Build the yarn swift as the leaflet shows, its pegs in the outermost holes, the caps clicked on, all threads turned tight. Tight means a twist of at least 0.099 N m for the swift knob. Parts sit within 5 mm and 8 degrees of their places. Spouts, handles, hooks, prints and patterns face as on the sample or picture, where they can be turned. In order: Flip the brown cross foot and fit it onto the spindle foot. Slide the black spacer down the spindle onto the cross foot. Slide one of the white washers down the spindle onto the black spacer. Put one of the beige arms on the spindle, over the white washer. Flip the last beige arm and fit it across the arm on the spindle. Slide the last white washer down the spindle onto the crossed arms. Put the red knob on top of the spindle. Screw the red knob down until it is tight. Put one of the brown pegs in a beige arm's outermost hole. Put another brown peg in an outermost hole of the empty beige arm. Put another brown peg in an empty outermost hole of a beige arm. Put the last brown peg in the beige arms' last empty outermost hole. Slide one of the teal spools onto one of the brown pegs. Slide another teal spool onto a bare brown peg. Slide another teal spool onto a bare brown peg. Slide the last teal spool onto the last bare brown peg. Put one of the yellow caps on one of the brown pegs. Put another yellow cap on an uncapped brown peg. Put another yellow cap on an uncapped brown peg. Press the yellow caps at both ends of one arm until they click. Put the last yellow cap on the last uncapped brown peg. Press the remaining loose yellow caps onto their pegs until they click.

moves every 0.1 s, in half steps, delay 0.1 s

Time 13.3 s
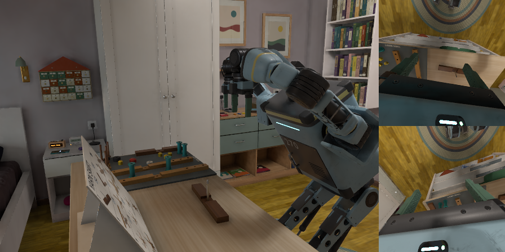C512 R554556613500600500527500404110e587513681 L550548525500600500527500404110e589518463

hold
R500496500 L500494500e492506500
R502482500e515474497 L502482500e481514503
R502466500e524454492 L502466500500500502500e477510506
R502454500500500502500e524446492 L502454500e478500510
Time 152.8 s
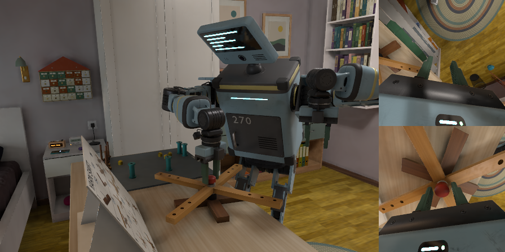C512 R517596476500600500570500571045e483533545 L602567470500600499589499454044e678524478

R500500500503406499500
R501500498503392499500
R500502500503392499500
R500502500503392499500
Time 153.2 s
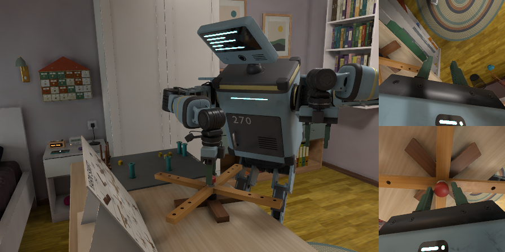C512 R517596476499600500519500598045e483534545 L602567470500600499589499454044e678524478

R500500500504394498500
R500498500504394498500
R500500500503392499500
R500500500501392498500
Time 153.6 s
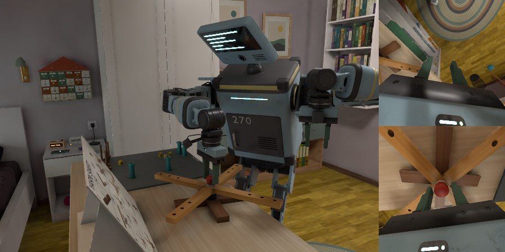C512 R517596476500600501443499582045e484535545 L602567470500600499589499454044e678524478

R500500500501392498500
R500500500503392499500
R500500500503392499500
R500500500503390499500
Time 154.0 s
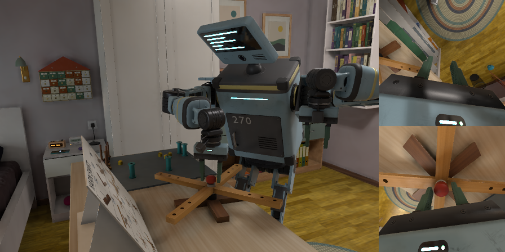C512 R517596476499600500401499516045e483536545 L602567470500600499589499454044e678524478

R500500500503392499500
R500500500503392499500
R500500500503392499500
R500500500504392498500
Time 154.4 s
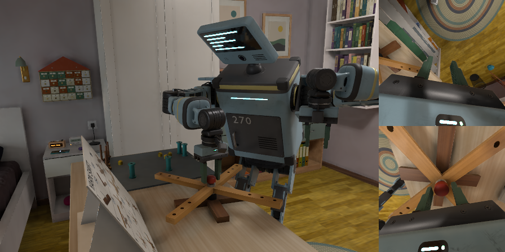C512 R517596476499600500420499439045e483536545 L602567470500600499589499454044e678524478

R500500500504390498500
R500500500503392499500
R500500500503392499500
R500500500503392499500
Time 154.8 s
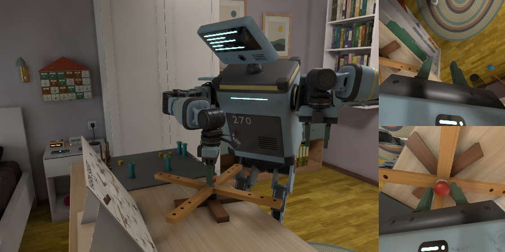C512 R517596476499600500489500401045e483537545 L602567470500600499589499454044e678524478

R500500500503392499500
R500500500503392499500
R500500500503410499500
R500500500501448498500
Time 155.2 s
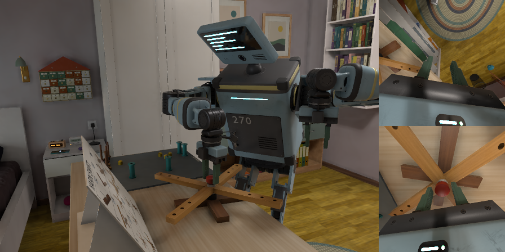C512 R517596476499600500563500423045e483537545 L602567470500600499589499454044e678524478

hold
R500500500500498500500
hold
R500500500500500500479
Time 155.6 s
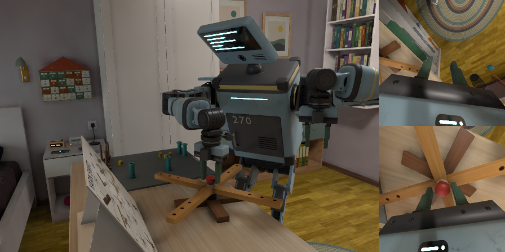C512 R517596476500600500580500439045e483537546 L602567470500600499589499454044e678524478

hold
hold
hold
R500500500500518500500
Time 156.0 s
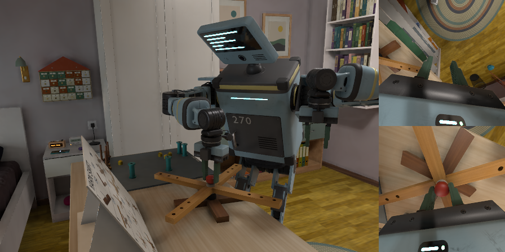C512 R517596476500600500580500439033e483537546 L602567470500600499589499454044e678524478

R500502500499558502500
R500502500499592502500e503492499
R500502500497606501500
R500504500496610502500
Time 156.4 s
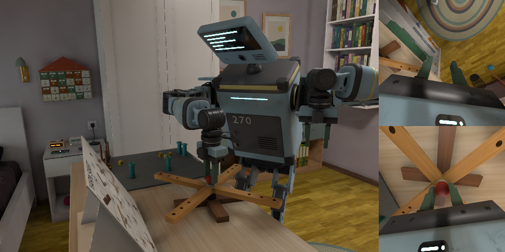C512 R517596476500600501542501409033e483536545 L602567470500600499589499454044e678524478

R500504500496608502500
R500504500496606502500
R500504500494610501500
R500506500493608503500
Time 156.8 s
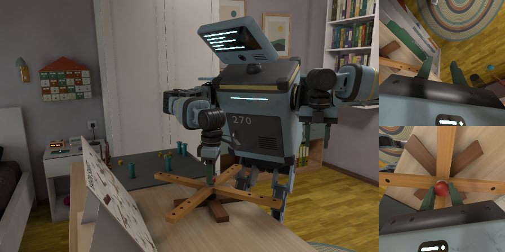C512 R517596476500600501464501407033e484536545 L602567470500600499589499454044e678524478

R498506499495608504500
R498506499496606502500
R498508499495610504500
R497508501495608504500
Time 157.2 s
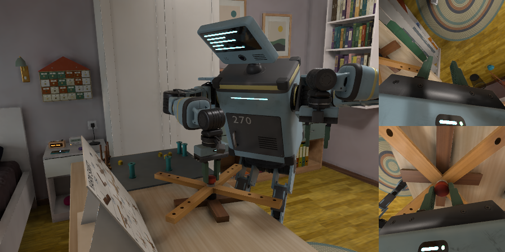C512 R517596476501600501408501461033e484536545 L602567470500600499589499454044e678524478

R496508499495608504500e497494501
R496510499497608505500
R496510499497608505500
R496510499497608505500
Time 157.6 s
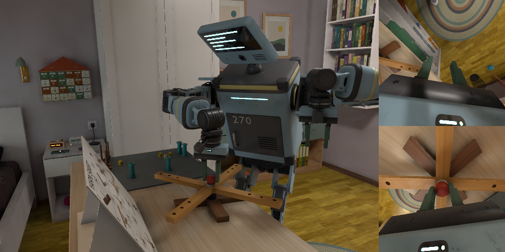C512 R517596476501600500408501540033e483535545 L602567470500600499589499454044e678524478

R496510499499608504500
R497510501499608504500
R499510502499608504500
R500512500501608503500
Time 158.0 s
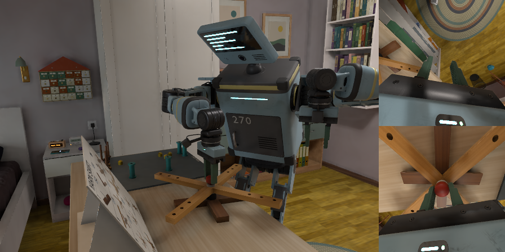C512 R517596476500600499466501594033e483535546 L602567470500600499589499454044e678524478

R500512500501608503500
R500512500499606502500
R500512500499608502500e503494499
R500514500499592502500e503494499
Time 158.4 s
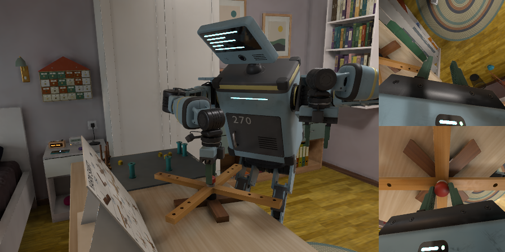C512 R517596476500600500544500590033e483535545 L602567470500600499589499454044e678524478

R500514500499550502500e500502500
hold
hold
R498512499499502502500
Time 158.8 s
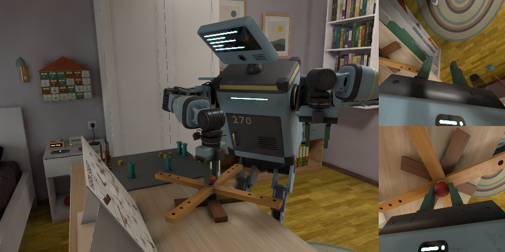C512 R517596476500600501569499572033e484534545 L602567470500600499589499454044e678524478

hold
hold
R498508499
R498504499
R498502499
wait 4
R498502499499500502513 L500500500500500500508
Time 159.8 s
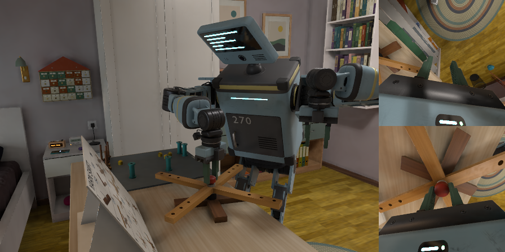C512 R517596476500600500570499572033e483534545 L602567470500600499589499454044e678524478

hold
hold
hold
R499486502 L492504504500492500500
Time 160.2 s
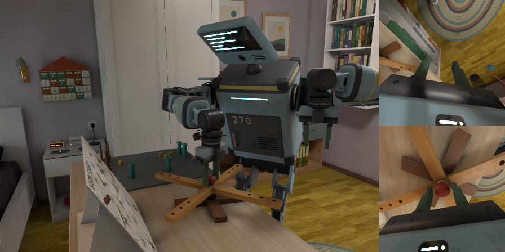C512 R517597476500600500570500572046e483534545 L602567470500600499589499454052e678524478

R494460505 L479510513500476500500
R477442516500492500500 L466514521500460500500
R453436533500474500500 L456516528500444500500
R431450547503460499500 L451518532500436500500
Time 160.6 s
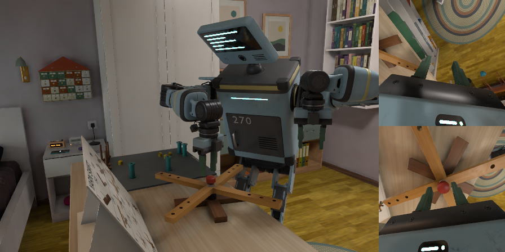C512 R513588479499600500566501575046e481530547 L597569473500600499597500474052e675523476

R421468555503454499500 L449518533500432500500e450482478
R417486557503452499500 L450520531502430501500e448480481
R414492558503450499500 L450520534502430501500e448484481
R415500561503450499500 L452520535500430500500e445488482
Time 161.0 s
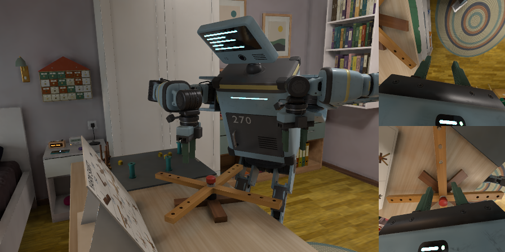C512 R496581491499600500537500593046e467525559 L586573480500600499597500524052e664519472

R416498559501450498500 L450516534500430500500e444486483
R415502561503450499500 L452520535500430500500e441484487
R414498558503450499500 L452518535500430500500
R413500559503448499500 L454520536500430500500
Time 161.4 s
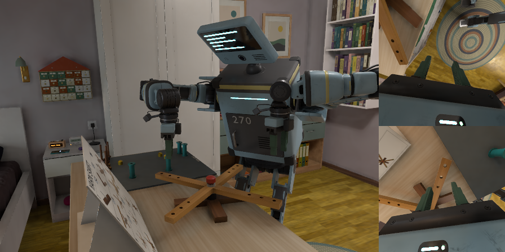C512 R478581503499600500500500600046e455526575 L576578488501600500572500569052e651516468

R414498558501448498500 L454518536499430502500
R416498559501450498500 L456520540499430502500
R416498559502450501500 L457520541502430501500e438492499
R416500559502450501500 L457520541502432501500e434488504
